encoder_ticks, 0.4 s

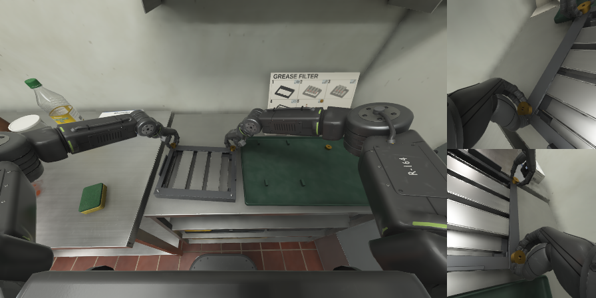R joints 90 25 -114 83 89 -36 6, 567 -43 52, -7 -11 -99, 59 79 -12, 20, tips 14 24 104, 20 56 105, 5 57 104, -8 34 51, -18 33 46. L joints 85 50 -106 88 76 -41 21, 583 236 52, -11 5 -99, -90 42 12, 20, tips 12 -24 104, 20 -57 105, 5 -56 104, -8 -34 51, -18 -33 46. Torso joints 790. Base. Head 0 50. Camera 130 2 575, 64 0 -77, 0 -100 0
3067,2337,754,2990,3058,1634,2116,20,14,24,104,20,56,105,5,57,104,-8,34,51,-18,33,46,3014,2616,840,3050,2915,1582,2284,20,12,-24,104,20,-57,105,5,-56,104,-8,-34,51,-18,-33,46,790,0,0,2048,2048,2622

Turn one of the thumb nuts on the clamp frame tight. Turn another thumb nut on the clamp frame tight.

3101,2264,711,3072,2700,1372,3093,6,14,35,101,19,51,103,5,52,103,-8,34,49,-18,34,43,2928,2524,994,2774,3368,1336,1240,5,13,-37,101,19,-50,103,5,-51,102,-8,-34,49,-18,-33,44,788,0,0,2048,2049,2622
